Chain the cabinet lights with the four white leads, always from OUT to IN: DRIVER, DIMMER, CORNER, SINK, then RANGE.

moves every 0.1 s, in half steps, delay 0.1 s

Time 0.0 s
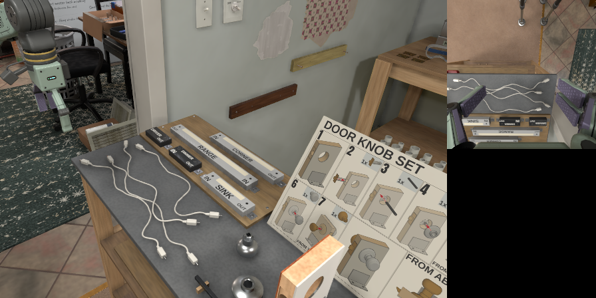C534 R407605430500600500435500576120e339577480

hold
B500499500
B501497500
B502493500
B503490500
B504487500
B505483500
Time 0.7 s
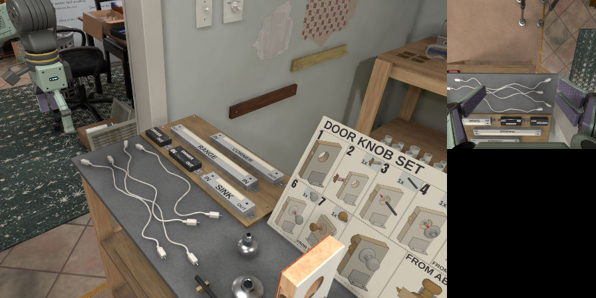C534 R408605429500600500435500576120e341577478

B506480500
B507477500
B508474500
B509472500
B510469499
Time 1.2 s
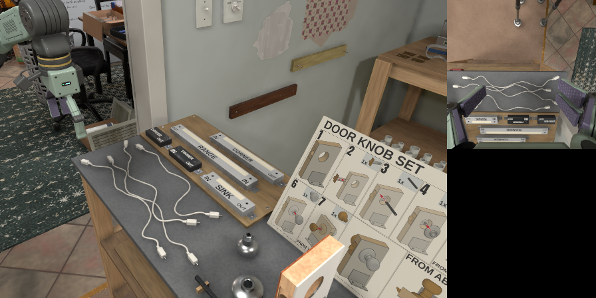C534 R417605423500600500435500576120e351577472

B510466499
B511464500
B512462500
B512460500
B512459500
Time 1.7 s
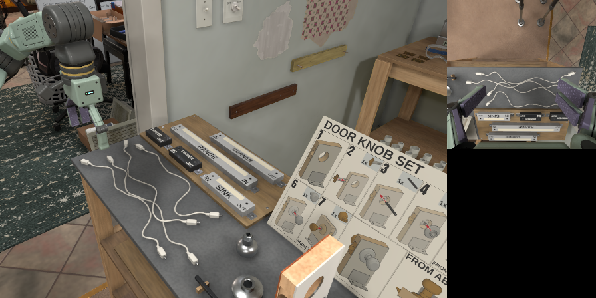C534 R432605413500600500436500576120e367577462

B513457500
B514455499
B514454499
B514454500
B514454500
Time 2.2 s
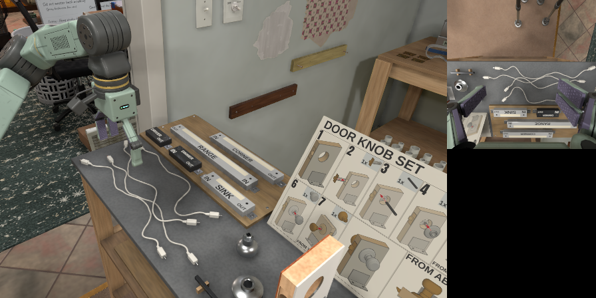C534 R455605398500600500436500577120e387577449

B514454500
B514454499
B515453500
B514454500
B514455500
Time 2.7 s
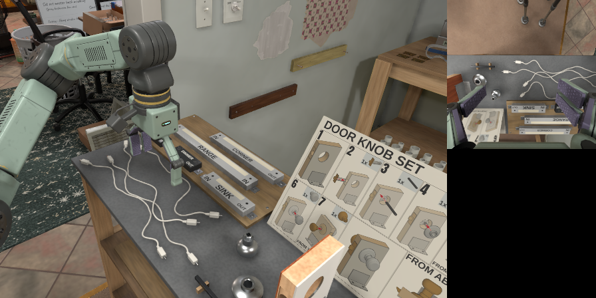C534 R476605384500600500436500577120e409577435

B513456499
B513457499
B513459500
B512460500
B512461500
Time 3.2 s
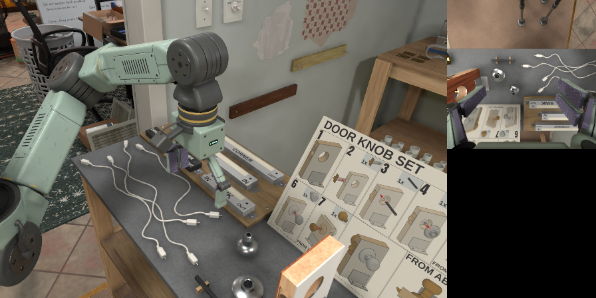C534 R495605372500600500436500577120e429577422

B511464499
B511466500
B510468500
B508472500
B507474500
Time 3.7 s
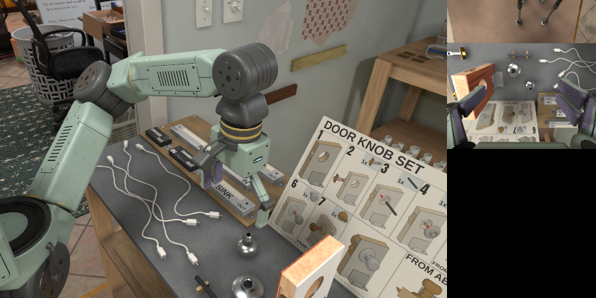C534 R513605360500600500436500577120e446577411

B507477500
B507480500
B505484499
B504486500
B503489500
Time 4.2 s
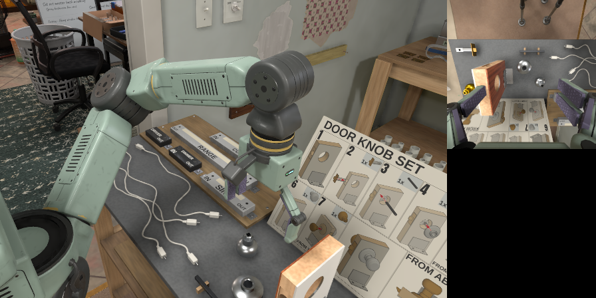C534 R522605354500600500436500577120e456577404

B502493500
hold
hold
hold
hold
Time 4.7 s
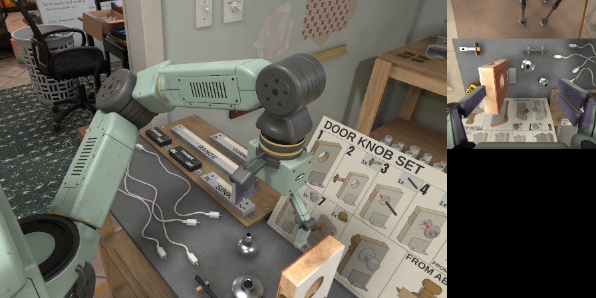C534 R526605352500600500436500577120e458577402

R500502502500498500460
R491508512500492498460
R480516528503484497460
R464528552505478497460
R454538572505472497460
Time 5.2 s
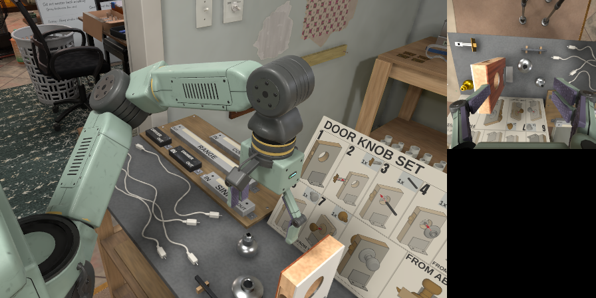C534 R523607356502600501430500572105e455578404

R448542581505468497460
R448538581505468495460e406528517
R446534582507468495460e406528511
R445532584507470497460e411528504
R445530584506470499460
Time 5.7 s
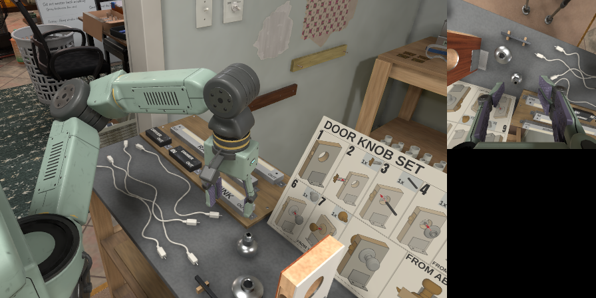C534 R511617375505600506414501552064e432586409

R445530586506468499500
R445526584507468497500e414508482
R446524582509468498500e413488467
R443524586508468500500e423494467
R445524586508470500500e438510476
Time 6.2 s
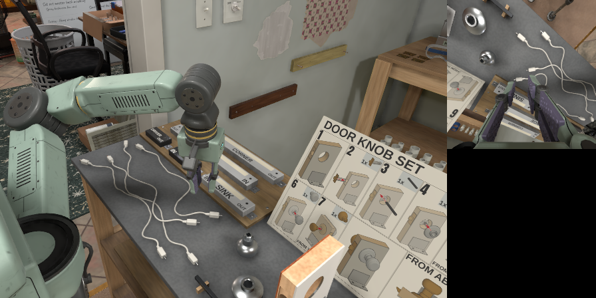C534 R495625399504599514403500523024e409590406

R447520587508470500500
R445518586508468500500
R445518586508468500500
R447516587508470502500
R447516587508468502500
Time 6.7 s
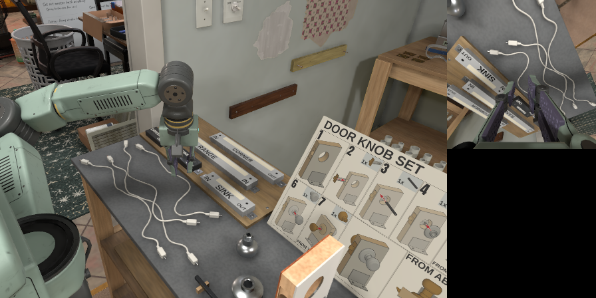C534 R482630420500598520400500497024e395594401

R447516585508468502500
R447518585508470502500
R444518588508468502500
R446518589508468502500
R449518587507470504500
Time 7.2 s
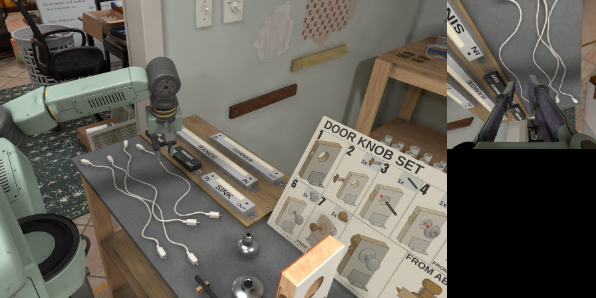C534 R466635445491597525406500466024e389596398

R449520587507470504500
R446522589507468504500
R449524585507468504500
R451526586507470504500
R452526584507470506500
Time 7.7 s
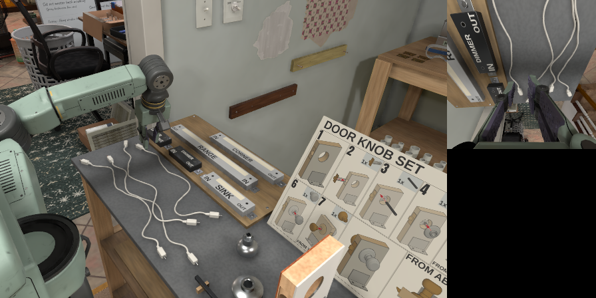C534 R452641468481595525419500441024e391597400

R455526578507470506500
R466524564507470506500
R475520550507474506500
R485514532505480503500
R495506515503488503500
